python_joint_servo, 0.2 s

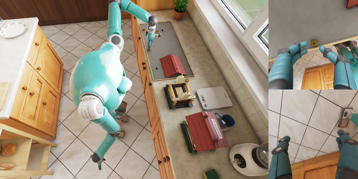R joints 33 1 143 66 164 53 -35, 2 -435 414, 1 0 -100, 0 100 0, 126, tips 0 -75 146, 12 74 147, -12 74 147. L joints 89 128 -91 125 -77 71 -78, 262 498 964, 0 0 -100, -2 -100 0, 31, tips 0 25 145, 12 -23 146, -12 -24 147. Torso joints 467. Base. Camera 307 -484 1866, -9 49 -86, 98 18 0
right.servo_j([0.584, 0.015, 2.497, 1.158, 2.862, 0.923, -0.608])
right.gripper.move(0.126)
right.move_thumb(0.000, -0.075, 0.146)
right.move_index(0.012, 0.074, 0.147)
right.move_middle(-0.012, 0.074, 0.147)
left.servo_j([1.545, 2.235, -1.595, 2.174, -1.343, 1.244, -1.369])
left.gripper.move(0.031)
left.move_thumb(0.000, 0.025, 0.145)
left.move_index(0.012, -0.023, 0.146)
left.move_middle(-0.012, -0.024, 0.147)
torso.move(0.467)
base.move(0.000, 0.000, 0.000)

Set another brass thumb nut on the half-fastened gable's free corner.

left.servo_j([1.530, 2.227, -1.608, 2.179, -1.357, 1.216, -1.353])
left.gripper.move(0.030)
left.move_index(0.012, -0.022, 0.146)
left.move_middle(-0.012, -0.022, 0.146)
